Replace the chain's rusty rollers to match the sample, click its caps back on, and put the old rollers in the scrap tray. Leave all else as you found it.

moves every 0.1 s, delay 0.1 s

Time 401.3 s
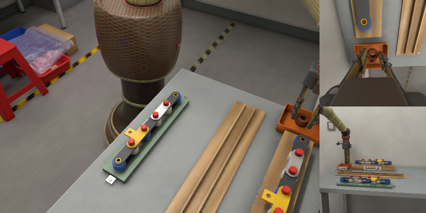C546 R614655391499600501416499555036e552536462

R500500501
hold
hold
R499498501
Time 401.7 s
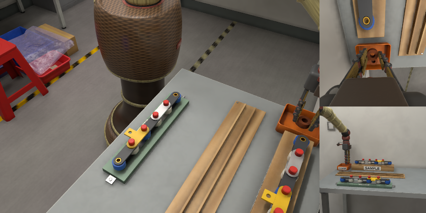C546 R614656391499600500416499555036e553537461

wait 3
R498504502
R497511502
R498518502
R499519501
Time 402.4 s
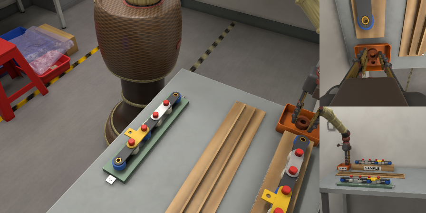C546 R614660391499600500416499555036e553540461

R499517501
R499511501
hold
hold
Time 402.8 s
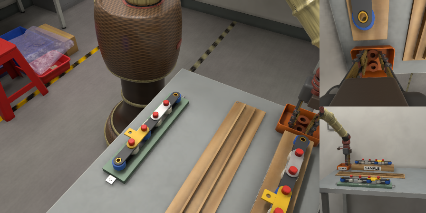C546 R614667391499600500416499555036e554543460

R499499502
hold
R500499502500500500516
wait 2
R499499501
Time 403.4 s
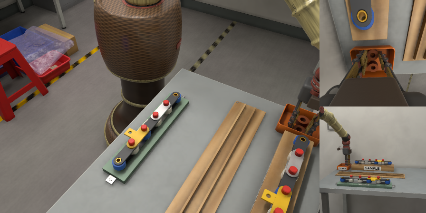C546 R614667391499600500416499555036e554543460

hold
hold
hold
hold
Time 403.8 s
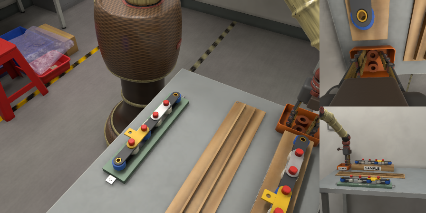C546 R614667391499600500416499555052e554544460

R499496502
R499489502
R499480501
R499467501
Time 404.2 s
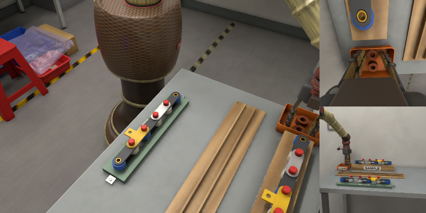C546 R614665391499600500416499555052e553541460

R498456503
R493450508
R488452514
R485461517
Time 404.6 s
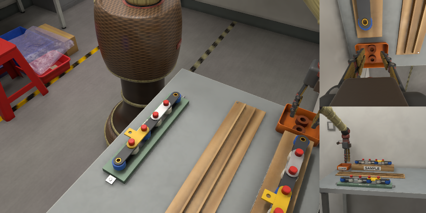C546 R612647393500600500416500555052e549526465

R485471517
R488483513
R493489508
R496495505
